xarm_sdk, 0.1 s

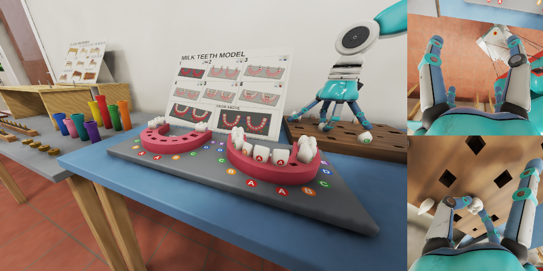R 324 -545 843, 0 0 -100, -62 78 0, 19, tips 0 -17 123, 93 0 112, 0 15 123, -93 0 112. L 391 91 1091, 0 0 -100, 0 -100 0, 126, tips 0 73 123, 73 0 123, 0 -73 123, -73 0 123. Base. Head -29 23. Camera 159 -44 975, 81 -44 -39, -48 -88 0
right.set_servo_cartesian([324.2, -544.6, 843.3, -179.9, -0.1, -141.6])
right.set_gripper_position(128)
right.move_thumb(0.0, -16.9, 123.2)
right.move_index(92.9, 0.0, 111.5)
right.move_middle(0.0, 15.5, 123.4)
right.move_ring(-92.5, 0.0, 111.8)
left.set_servo_cartesian([391.1, 90.5, 1090.7, -180.0, 0.1, 0.0])
left.set_gripper_position(850)
left.move_thumb(0.0, 72.7, 123.1)
left.move_index(72.8, 0.0, 123.1)
left.move_middle(0.0, -72.8, 123.1)
left.move_ring(-72.8, 0.0, 123.1)
base.move(0.0, 0.0, 0.0)
head.move(-28.5, 23.0)

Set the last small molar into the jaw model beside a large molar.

right.set_servo_cartesian([323.9, -544.2, 852.0, -179.9, -0.1, -141.6])
right.set_gripper_position(22)
right.move_thumb(0.0, -6.3, 117.6)
right.move_index(86.9, 0.0, 115.5)
right.move_middle(0.0, 0.0, 114.8)
right.move_ring(-87.5, 0.0, 115.8)
left.set_servo_cartesian([391.2, 90.6, 1090.7, -180.0, 0.0, 0.0])
base.move(0.1, 0.0, 0.0)
